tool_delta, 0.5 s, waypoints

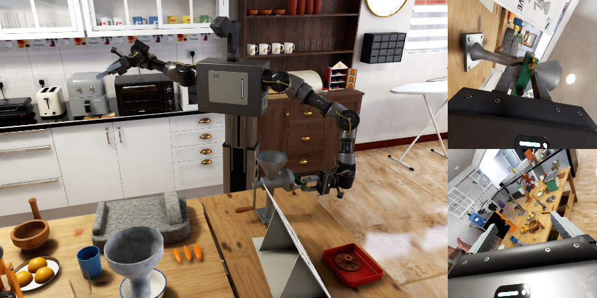R -584 312 1623, -54 21 -81, -70 41 58, 110. L 355 757 1295, -97 0 -26, 3 -99 -11, 40. Base. Camera 926, 0 41 91, 100 1 0

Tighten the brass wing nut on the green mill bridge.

R500499501 L519512501500500500499 B500500500
